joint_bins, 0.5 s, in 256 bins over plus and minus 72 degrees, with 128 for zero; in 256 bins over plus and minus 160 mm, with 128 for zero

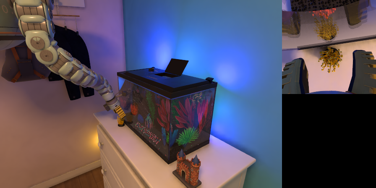R joints -120 2 21 12 24 -17 58, 384 349 43, 30 30 -91, 71 -71 0, 64. Torso joints 940. Camera 735 -507 482, -23 92 -32, 97 23 -2

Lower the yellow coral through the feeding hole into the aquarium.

127 132 126 122 127 133 118 185 128
